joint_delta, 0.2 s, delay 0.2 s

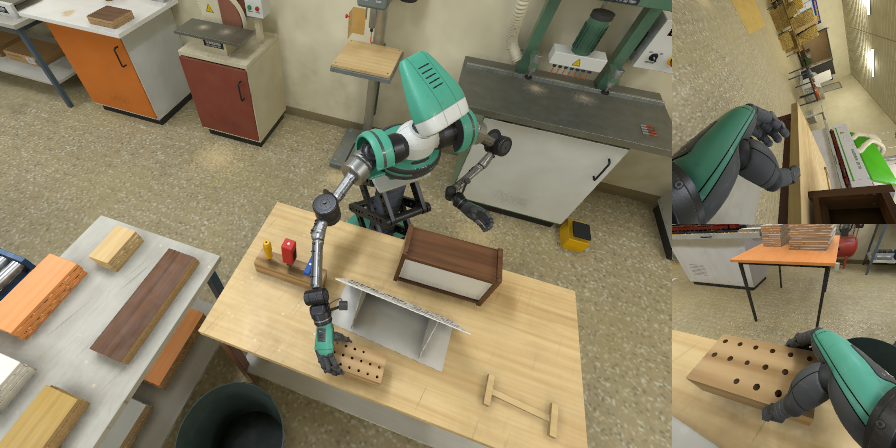R joints 75 64 -61 41 107 -37 17, 662 -613 69, 45 45 -77, 72 -69 2, 85, tips 14 -4 124, 20 96 126, 3 96 126, -13 96 122, -28 105 102. L joints 25 65 -81 132 -66 -86 -142, 406 195 39, 89 -43 17, -46 -85 27, 44, tips 15 -17 124, 21 -76 125, 4 -76 125, -12 -77 121, -27 -79 109. Torso joints 188. Base. Camera 926 -806 1209, -53 28 -80, 43 90 3

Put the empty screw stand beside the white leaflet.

R466479522472528518458485t503556495i499466499m502478498r501490501l500500500 L499501500500499500501501t501500500i500499500r500500500l500500500 B500500500
